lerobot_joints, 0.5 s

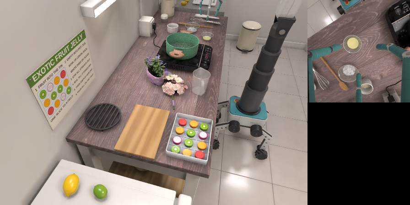R joints 74 43 -76 129 82 -100 54, 452 -115 193, 0 0 -100, 87 50 0, 104, tips 0 -59 199, 50 30 200, -51 29 200. Torso joints 500. Base. Camera 411 1444 808, 20 -69 -69, -96 -27 0
{"j1.pos": 74.0, "j2.pos": 43.1, "j3.pos": -76.4, "j4.pos": 129.1, "j5.pos": 82.1, "j6.pos": -99.7, "j7.pos": 54.0, "grip.pos": 60, "thumb_x.pos": 0.0, "thumb_y.pos": -58.7, "thumb_z.pos": 199.2, "index_x.pos": 50.3, "index_y.pos": 29.5, "index_z.pos": 199.7, "middle_x.pos": -50.9, "middle_y.pos": 29.5, "middle_z.pos": 199.5, "t1.pos": 499.9, "forward.pos": 0.0, "left.pos": 0.0, "turn_left.pos": 0.0}

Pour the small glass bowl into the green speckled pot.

{"j1.pos": 74.1, "j2.pos": 42.8, "j3.pos": -76.5, "j4.pos": 129.0, "j5.pos": 82.1, "j6.pos": -99.9, "j7.pos": 54.3, "grip.pos": 60, "thumb_x.pos": 0.0, "thumb_y.pos": -59.0, "thumb_z.pos": 199.2, "index_x.pos": 51.3, "index_y.pos": 30.2, "index_z.pos": 199.7, "middle_x.pos": -51.4, "middle_y.pos": 30.1, "middle_z.pos": 199.5, "t1.pos": 499.9, "forward.pos": -0.5, "left.pos": -20.5, "turn_left.pos": 0.0}
